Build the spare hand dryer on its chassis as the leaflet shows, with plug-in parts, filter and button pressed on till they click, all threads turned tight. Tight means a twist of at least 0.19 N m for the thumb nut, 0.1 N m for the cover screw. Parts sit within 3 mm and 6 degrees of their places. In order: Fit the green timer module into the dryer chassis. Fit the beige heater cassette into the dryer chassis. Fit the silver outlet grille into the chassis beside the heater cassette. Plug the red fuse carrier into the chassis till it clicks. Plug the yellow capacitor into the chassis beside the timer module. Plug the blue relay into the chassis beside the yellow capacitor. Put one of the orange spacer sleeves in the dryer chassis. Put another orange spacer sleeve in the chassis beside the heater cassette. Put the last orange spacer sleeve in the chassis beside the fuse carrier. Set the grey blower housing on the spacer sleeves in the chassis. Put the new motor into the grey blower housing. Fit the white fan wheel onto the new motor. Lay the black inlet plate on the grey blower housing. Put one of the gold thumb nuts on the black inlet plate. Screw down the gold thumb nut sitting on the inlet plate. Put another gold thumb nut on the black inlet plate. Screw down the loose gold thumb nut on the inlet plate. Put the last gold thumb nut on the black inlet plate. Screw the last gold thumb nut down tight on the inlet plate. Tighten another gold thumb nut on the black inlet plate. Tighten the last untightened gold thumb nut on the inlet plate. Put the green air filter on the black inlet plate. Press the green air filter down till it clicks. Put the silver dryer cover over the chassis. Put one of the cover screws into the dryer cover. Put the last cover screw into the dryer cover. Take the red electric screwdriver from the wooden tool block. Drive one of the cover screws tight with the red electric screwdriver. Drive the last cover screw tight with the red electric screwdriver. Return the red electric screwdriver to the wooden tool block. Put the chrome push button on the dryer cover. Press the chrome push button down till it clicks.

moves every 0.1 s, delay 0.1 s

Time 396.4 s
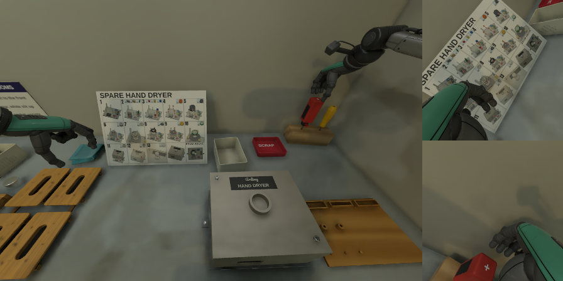C541 R611558391501600500509500600061t515509624i521584625m504585625r487585622l472587609e605519283 L408573318500600499456499410063t515492625i523414626m507413626r490459566l479461560e375535217

hold
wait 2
Rt500503500i500497500m500497500r500497500l500496500
Ri500498500m500499500r500496500
Rt500507500i500496500m500498500
Rt500501500i500499500
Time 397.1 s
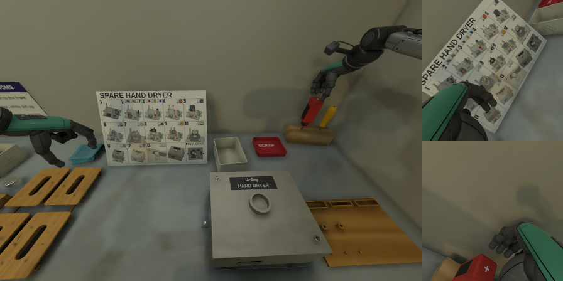C541 R611558391501600500509500600057t515511624i521582625m504583625r487582622l472583609e605519284 L408573318500600499456499410063t515492625i523414626m506413626r490459566l479461560e375535217

Rt500504500i500497500m500498500
Rt500499500i500499500m500498500
R500501500
R500509500
R501518500
R501525500
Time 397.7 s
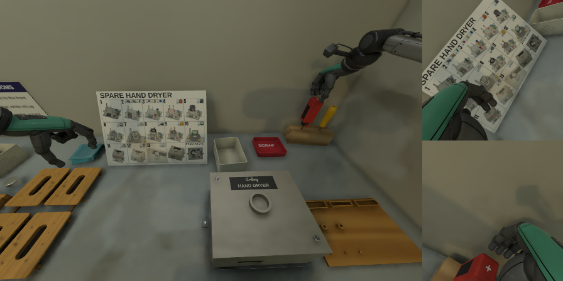C541 R611561392501600500509500600052t515513624i521580625m504581625r487581622l472583609e605520284 L408573318500600499456499410063t515492625i523414626m506413626r490459566l479461560e375535217

R500527500500500501500e503506500
R500528500
R500526500
R500521500
R500514500
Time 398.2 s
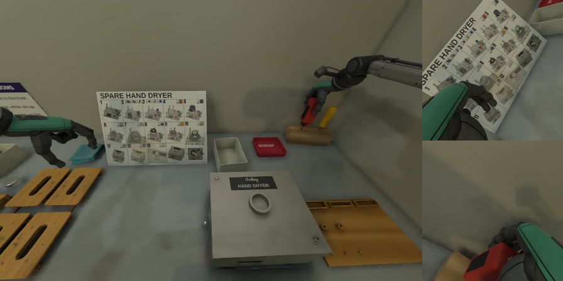C541 R611576392501600500509500600052t515513624i521580625m504581625r487581622l472583609e607524284 L408573318500600499456499410063t515492625i523414626m506413626r490459566l479461560e375535217

hold
hold
R500499500
hold
Rt500503500i500497500m500497500r500497500l500496500
Rt500505500i500495500m500495500r500495500l500494500
